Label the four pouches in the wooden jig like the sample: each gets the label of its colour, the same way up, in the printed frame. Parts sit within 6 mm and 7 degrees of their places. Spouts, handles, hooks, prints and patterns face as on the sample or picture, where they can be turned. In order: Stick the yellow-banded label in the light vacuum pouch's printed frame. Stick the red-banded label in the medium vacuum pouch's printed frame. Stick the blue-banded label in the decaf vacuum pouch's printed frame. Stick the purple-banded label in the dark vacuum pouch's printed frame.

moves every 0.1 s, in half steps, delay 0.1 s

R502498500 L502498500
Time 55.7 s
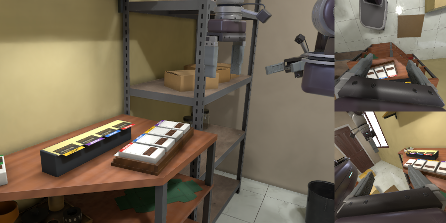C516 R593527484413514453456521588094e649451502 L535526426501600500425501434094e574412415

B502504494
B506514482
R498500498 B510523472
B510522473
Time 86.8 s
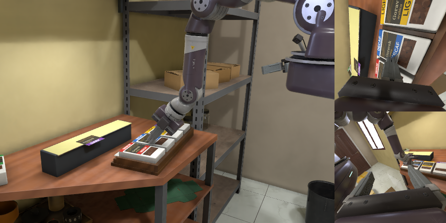C516 R589527484410514459463521590094e646451499 L486594480444580522574560470000e529479459

L502492500
hold
hold
hold
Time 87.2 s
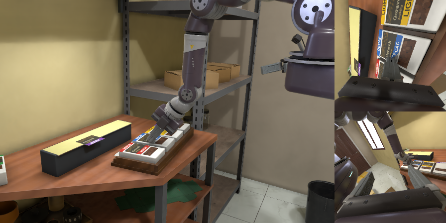C516 R589527484410514459463521590094e646451499 L486594481445580522575560470000e529478459

hold
hold
L502498500
L502502500500500500510
hold
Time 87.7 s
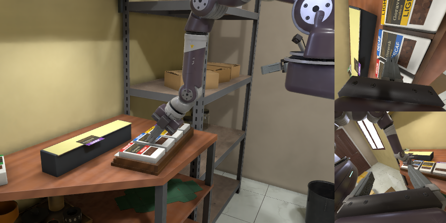C516 R589527484410514459463521590094e646451499 L485594481444580523574560470010e529479459

hold
hold
L502496498
Re500500498 L509490495e498490504
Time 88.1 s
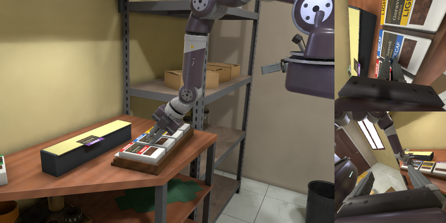C516 R589527484410514459463521590094e646451499 L486594481445580522575560470010e529479460

L515482493
L511482495
L500490498
L487502505
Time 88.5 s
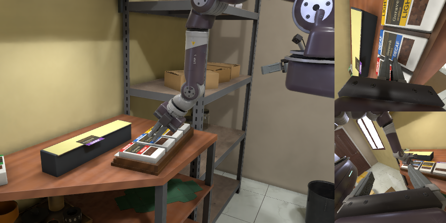C516 R589527484410514459463521590094e646451499 L488591480445580522575560470010e529476460

L481514508
L485516507
L496512502500500502500
L502506498
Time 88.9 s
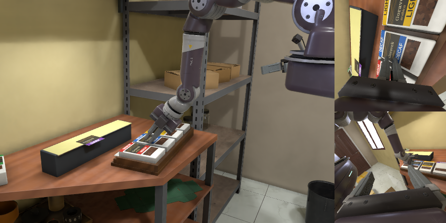C516 R589527484410515459463521590094e646451499 L484594481445580522575560470010e528479460

hold
hold
hold
L500482498500500502500
L492464497502500504509
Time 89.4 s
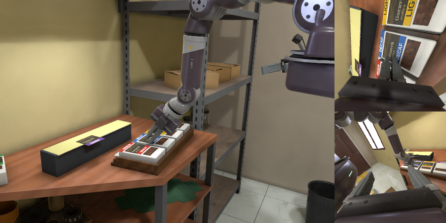C516 R589527484410514459463521590094e646451499 L484595481444580522574560470009e528479460

L465456485505502509500
L437462468507506513500
L418478456505508513500
L409494449505508511500
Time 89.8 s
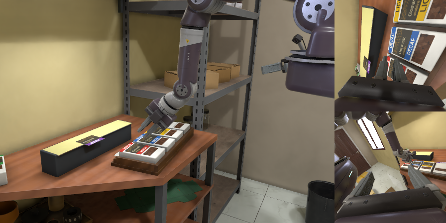C516 R589527485410514459463521590094e646451499 L477587478440575526569566471018e525475455

L409500447505508511500
L409498447505508511500
L409498447505508511500
L415498449505506511500
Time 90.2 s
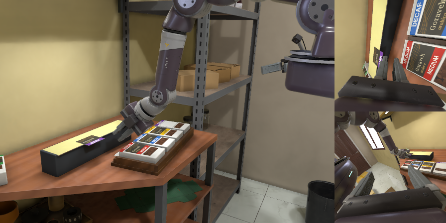C516 R589527484410515459463521590094e646451499 L455587466436569533562572469018e513481437

L434498459503504508500
L453496471503504506500
L477496486
hold
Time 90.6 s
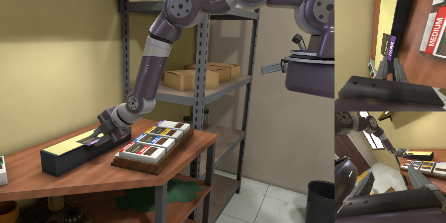C516 R589527484410515459463521590094e646451499 L442587458434565537557576468018e510485430

hold
hold
hold
hold
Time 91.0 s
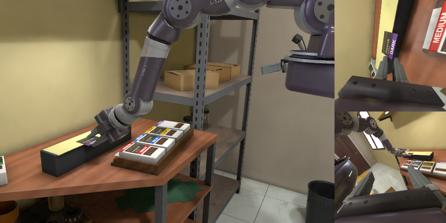C516 R589527484410514459463521590094e646451499 L441587458433565537557576468018e509486429

L491510507
L481522514
L479522514
L481516512500500502500
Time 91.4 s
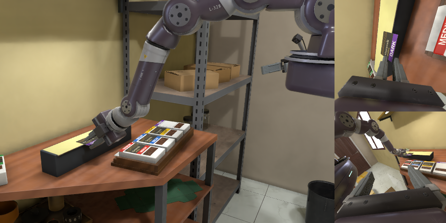C516 R589527484410515459463521590094e646451499 L438590459434565537557576468018e509490430

L489502507
L496488504
L502484500
L504490498
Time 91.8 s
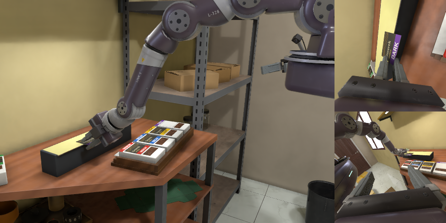C516 R589527484410515459463521590094e646451499 L436591461433564537556577468018e509493431

hold
L502496500
L502496500500500500482
hold
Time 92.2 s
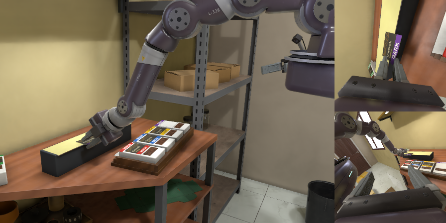C516 R589527484410515459463521590094e646451499 L436590461433564537556576468014e509492431

hold
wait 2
L504494500493500505500
L504492500489500507500
L504488500489500505500
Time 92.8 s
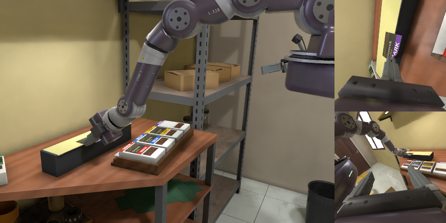C516 R589527484410515459463521590094e646451499 L436590461432564535554577466000e510492432

L506484501494500503500
hold
hold
hold
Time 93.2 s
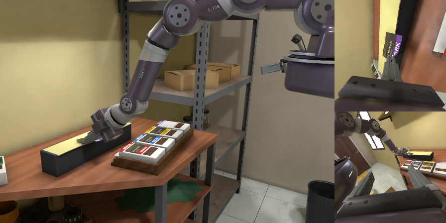C516 R589527484410515459463521590094e646451499 L436588461431564532553576463000e510490433

hold
L500498500
hold
hold
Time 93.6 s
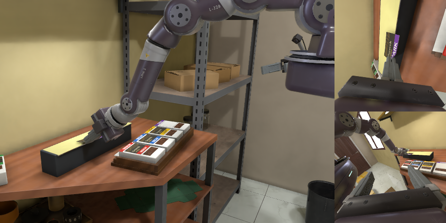C516 R589527484410515459463521590094e646451499 L436588461431564532553576463000e510490433

hold
L502496500
hold
hold
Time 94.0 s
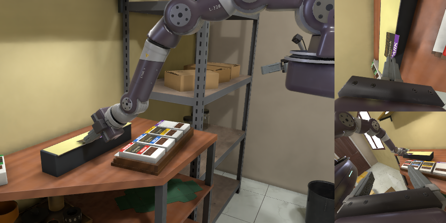C516 R589527484410514459463521590094e646451499 L436588461431564532553576463000e510490433

hold
L515482491504500498500
L529468487508500497500
L550460499511500495500
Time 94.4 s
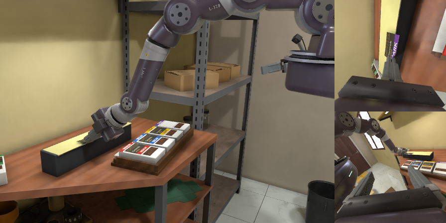C516 R589527484410515459463521590094e646451499 L437587460431564533554576464000e510488432

L567464519511500493500
L574478547507498493500
L573494572502496496500
L574502582498496498500
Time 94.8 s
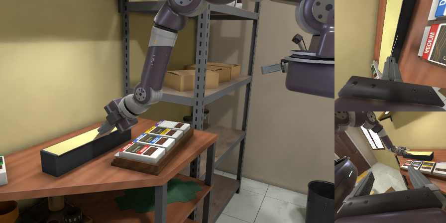C516 R589527484410514459463521590094e646451499 L449580464433565537557576469000e513478435

L574504582498496498500
L575504580500496496500
L575504580500496496500
L575502580498496498500
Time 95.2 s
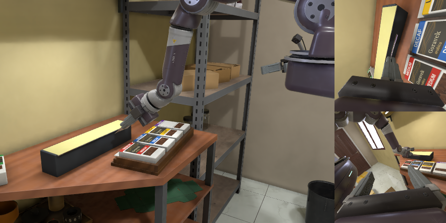C516 R589527484410514459463521590094e646451499 L464582482433566534560575471000e522476451

L575502580498496498500
L575504580498496498500
L574504582498496496500
L572504581500496496500
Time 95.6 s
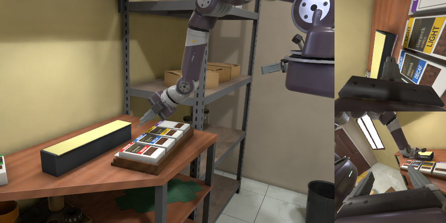C516 R589527484410514459463521590094e646451499 L480583500434568531562573472000e534477466

L573502579500496498500
L571504575498496498500
L567506573498496496500
L553522553497498490500
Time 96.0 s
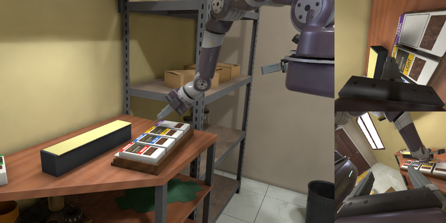C516 R589527484410514459463521590094e646451499 L497584520434570527565571473000e551480479

L535538530495498485500
L519538510493500485500
L512528499495500487500
L504512496499500492500
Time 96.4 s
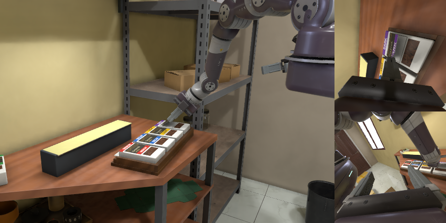C516 R589527485410514459463521590094e646451498 L503591526440576524571565471000e553485482

L502502496
hold
hold
hold
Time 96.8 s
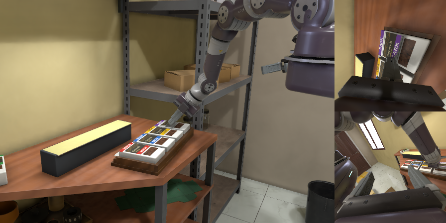C516 R589527484410514459463521590094e646451499 L504593526443579523573562471000e553486482

hold
L498498498
L498498496
hold
hold
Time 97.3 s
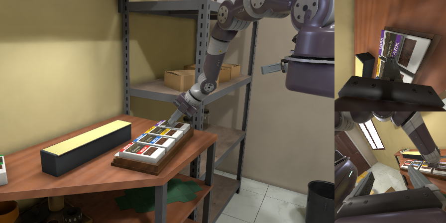C516 R589527485410514459463521590094e646451499 L504593525443579523573562471000e552486481

hold
L500504498498500498500
L500510498498500496500
L496512500500500496500
L494514499
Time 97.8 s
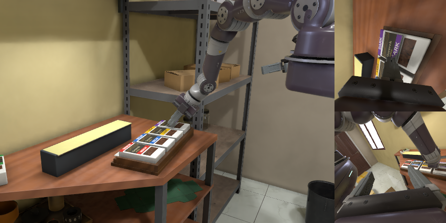C516 R589527485410514459463521590094e646451499 L504594525444580523574561471000e552486481

hold
hold
hold
hold
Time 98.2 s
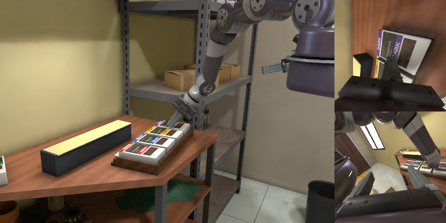C516 R589527484410514459463521590094e646451499 L503595525444580523574560471000e551488481

L498498500
L502492498
hold
hold
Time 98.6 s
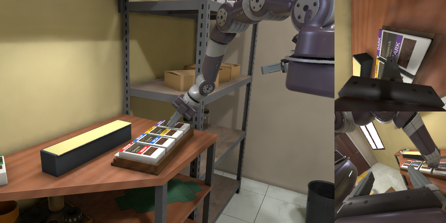C516 R589527485410514459463521590094e646451499 L503595525445580523574560470000e551487481

hold
hold
hold
hold
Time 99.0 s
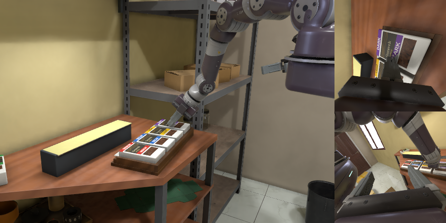C516 R589527485410514459463521590094e646451499 L504594526445580523574560470000e551487481

L500498498
L500500498500500500510
hold
L502500498
hold
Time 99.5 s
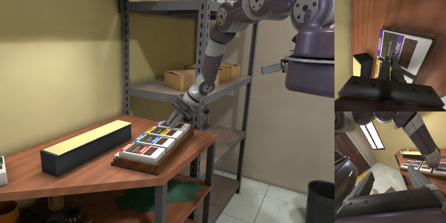C516 R589527485410514459463521590094e646451499 L503595526445580523574560470010e551487481

L504498498
L511492495
L515484491
L509482495
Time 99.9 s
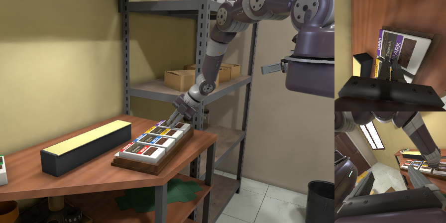C516 R589527485410514459463521590094e646451499 L504594525445580523574560470010e552486481

L500488500
L488502503
L481512506
L485516505
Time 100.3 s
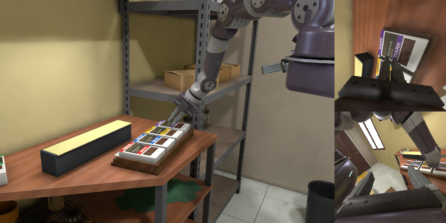C516 R589527484410514459463521590094e646451499 L504592526445580523574560470010e552485481

L494512501
L500506498500500502500
hold
hold
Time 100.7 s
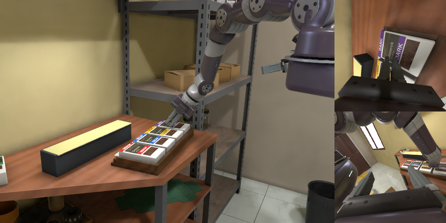C516 R589527484410514459463521590094e646451499 L502595526444580522574560470010e551488481

hold
L496488498500500502500
L496468498502500504540
L506442497505500507540
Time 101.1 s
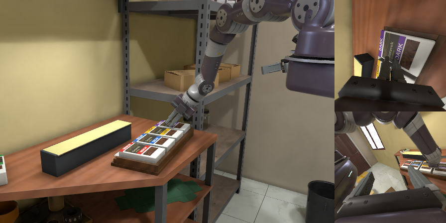C516 R589527485410514459463521590094e646451499 L502594526444580522574561470010e551488481

L521424490505500509540
L538416482503500510540
L549418477503498508536
L553424475503498508500
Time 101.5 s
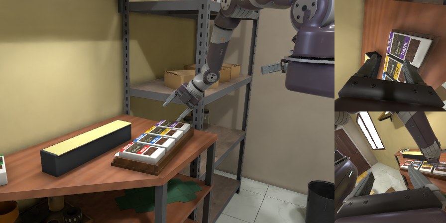C516 R589527484410514459463521590094e646451499 L506580525439575525570566472087e555474481

L551430477501500506500
L540444482501500506500
L525462486
L513482491
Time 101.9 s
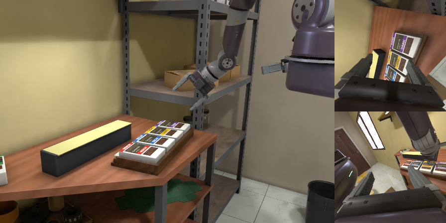C516 R589527485410514459462521590094e646451499 L516565521435571527566570473094e563459479

hold
L500498498
hold
hold
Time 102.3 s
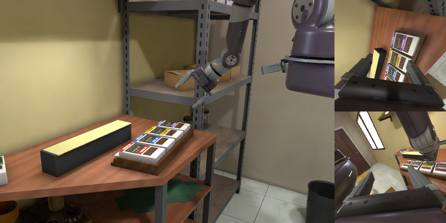C516 R589527485410514459463521590094e646451499 L518563520435571526566570473094e565457478

hold
hold
hold
hold
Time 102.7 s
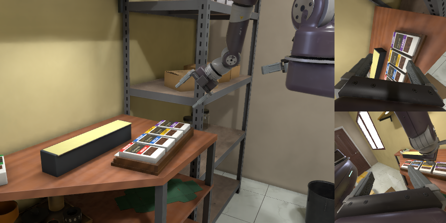C516 R589527484410514459463521590094e646451499 L518563520435571526566570473094e565457478

hold
hold
hold
hold
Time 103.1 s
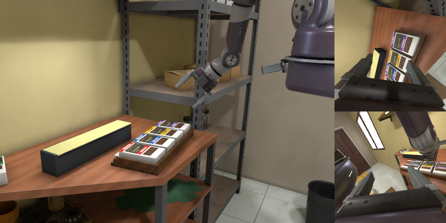C516 R589527485410514459463521590094e646451499 L518563520435571526566570473094e565457478

done
